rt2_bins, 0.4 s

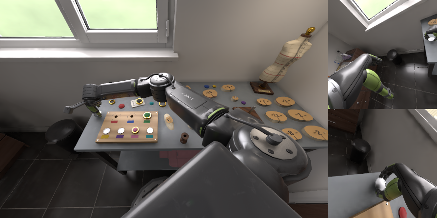R 629 46 26, 0 0 -100, 96 28 0, 35, tips 15 21 124, 24 71 125, 6 71 125, -10 41 57, -21 41 52. L 424 419 361, 0 0 -100, -100 0 0, 96, tips 15 12 123, 21 -106 124, 4 -106 125, -13 -107 122, -28 -104 102. Base. Head -35 49. Camera 86 -42 522, 53 -38 -76, -57 -82 0

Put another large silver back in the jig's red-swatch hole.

0 94 94 151 128 128 128 201 129 129 128 128 128 128 128 128 128 128 129 127 128 129 127 128 128 128 128 128 128 0 128 128 128 128 128 128 128 128 128 128 128 128 128 128 128 128 128 128 128 128
